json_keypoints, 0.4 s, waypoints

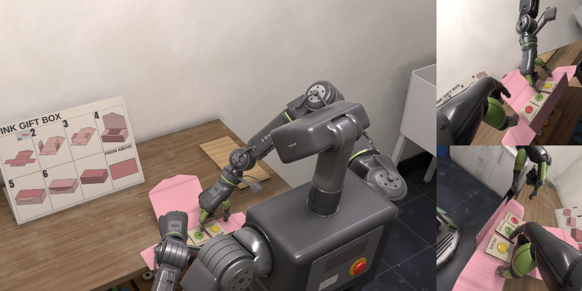R 423 -11 25, -3 -2 -100, 2 100 -2, 46, tips 15 5 125, 15 88 125, 6 44 74, -10 40 66, -21 39 60. L 380 133 98, 44 -24 -87, -75 44 -50, 26, tips 15 -18 125, 15 -75 125, 7 -44 74, -10 -40 66, -21 -40 59. Base. Camera -503 637 1166, 66 -46 -60, -54 -84 5
{"right": {"points": [426.2, -8.6, 144.5, 422.2, -43.9, 25.2, 423.7, 21.6, 23.8], "thumb": [15.1, 5.2, 124.5], "index": [15.0, 87.7, 125.1], "middle": [6.2, 43.8, 73.9], "ring": [-10.1, 40.4, 65.9], "little": [-20.9, 39.2, 59.7]}, "left": {"points": [327.9, 162.1, 202.2, 363.1, 143.3, 86.7, 397.3, 123.0, 109.6], "thumb": [14.9, -18.1, 124.5], "index": [15.3, -74.6, 124.9], "middle": [6.6, -43.6, 74.0], "ring": [-9.7, -40.0, 65.7], "little": [-21.1, -39.5, 59.2]}, "base": [0.0, 0.0, 0.000]}

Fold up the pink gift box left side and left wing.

{"right": {"points": [425.7, -7.5, 136.5, 421.2, -46.8, 18.7, 421.9, 17.9, 14.9], "thumb": [15.5, 4.7, 124.6], "index": [15.2, 84.1, 125.6], "middle": [6.2, 43.8, 74.1], "ring": [-10.1, 40.5, 66.7], "little": [-21.3, 39.1, 59.4]}, "left": {"points": [330.2, 208.5, 200.9, 353.8, 182.4, 83.9, 380.2, 151.7, 105.0], "thumb": [14.9, -18.8, 124.5], "index": [15.3, -74.5, 125.0], "middle": [6.6, -43.6, 74.1], "ring": [-9.8, -40.0, 66.5], "little": [-21.8, -40.0, 57.9]}, "base": [0.0, 0.2, -0.001]}
